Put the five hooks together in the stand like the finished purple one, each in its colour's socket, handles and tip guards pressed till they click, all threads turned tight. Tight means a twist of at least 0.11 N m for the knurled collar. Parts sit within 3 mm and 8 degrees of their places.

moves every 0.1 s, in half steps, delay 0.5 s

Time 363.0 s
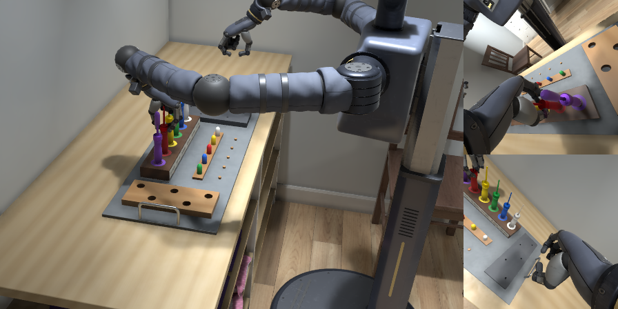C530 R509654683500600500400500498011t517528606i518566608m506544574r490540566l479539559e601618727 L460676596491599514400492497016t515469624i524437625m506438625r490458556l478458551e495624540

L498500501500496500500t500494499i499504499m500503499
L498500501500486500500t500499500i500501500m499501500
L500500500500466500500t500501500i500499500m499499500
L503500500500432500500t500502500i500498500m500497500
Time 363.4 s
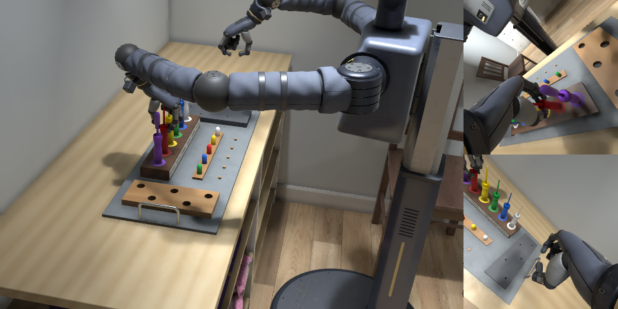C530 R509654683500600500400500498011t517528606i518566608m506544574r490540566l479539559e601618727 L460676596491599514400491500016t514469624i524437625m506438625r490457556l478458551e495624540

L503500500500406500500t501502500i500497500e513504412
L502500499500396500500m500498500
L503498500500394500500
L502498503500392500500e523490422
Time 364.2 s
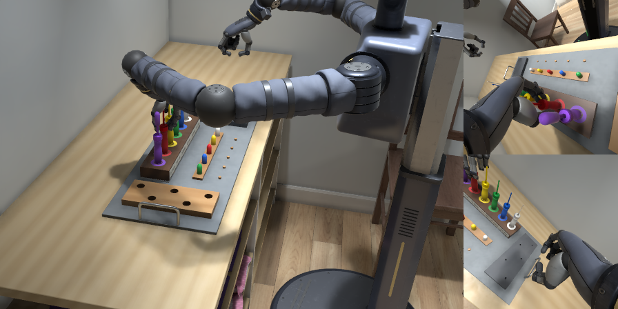C530 R509654683500600500400500498011t517528606i518566608m506544574r490540566l479539559e601618727 L460676596484599501436490423024t515473624i524433626m506434625r490457556l478458551e499625519

L500498503500414500500
L500500503500414500500m500499500r500500503l501502503
L500500503500412500500r500500504
L498500501500408500500m501499500
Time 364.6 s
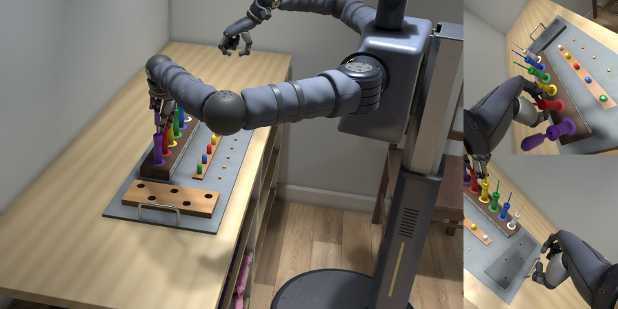C530 R509654683500600500400500498011t517528606i518566608m506544574r490540566l479539559e601618727 L460676596487599489513491401024t515473624i524433626m505434625r490458556l478459551e503621508

L497500502500400500500l501500502
L497500502500394500500r500500502l500500503
L497500502498394501500t500501500r500501503
L497500500498404501500r500502503l500500503
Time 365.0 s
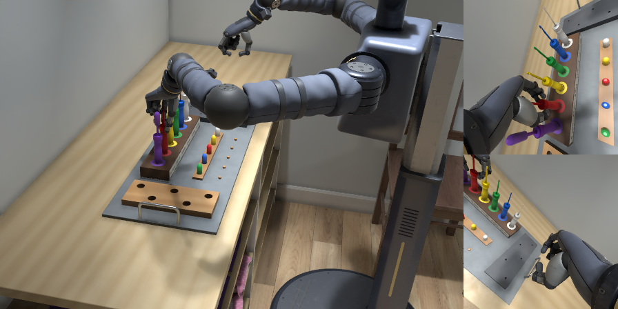C530 R509654683500600500400500498011t517528606i518566608m506544574r490540566l479539559e601618727 L460676596495599484565491424025t515473624i524432626m506433625r490458560l478461554e502618509

L500500500500442500500r500501503
L500500500499480498500l501500502
L500500497
hold
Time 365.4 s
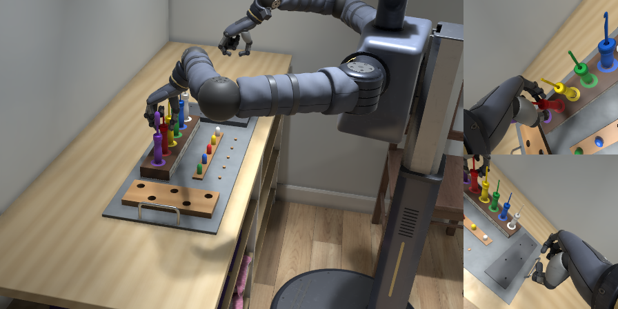C530 R509654683500600500400500498011t517528606i518566608m506544574r490540566l479539559e601618727 L460676597508599486599491491025t515473624i524432626m506433625r490459563l478461557e498619522

hold
Lt500499500i500502500
Lt500495500i500506500m500505500
L500500500500502500500i500506500
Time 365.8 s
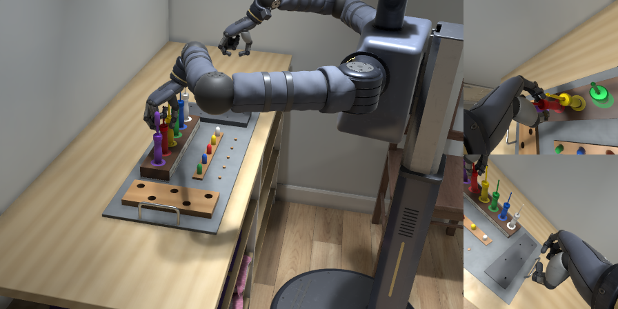C530 R509654683500600500400500498011t517528606i518566608m506544574r490540566l479539559e601618727 L460676597511599488598491517026t515474624i524432626m506433625r490460566l479461559e496619528

Lt500495500i499502499m500505500
L501500502500504500500t501495499i499505499m500502499
L501500502500506500500t502484495i498510497m499506497r500500498l500500498
L501500502500508500500t503475490i498515495m499511495r500500497
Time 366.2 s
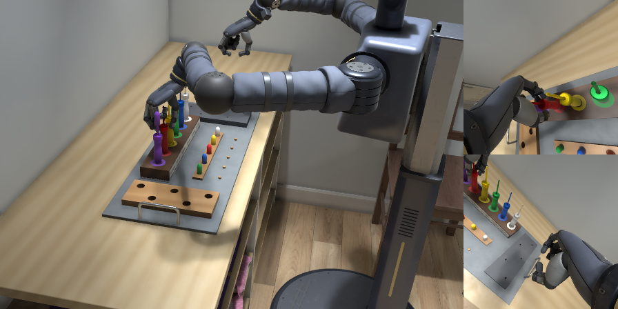C530 R509654683500600500400500498011t517528606i518566608m506544574r490540566l479539559e601618727 L460676597511599487598491517023t515472624i524434626m506434625r490460566l479461559e496619528

L503500500500534500500t502480493i498512496m500508496l501500497e505494472
L503500500502574499500i498513496m500509497r500500497
L504500499502598499500t502480493r500500497l501499498e519496430
L503500498500606500500i498514496l501499498
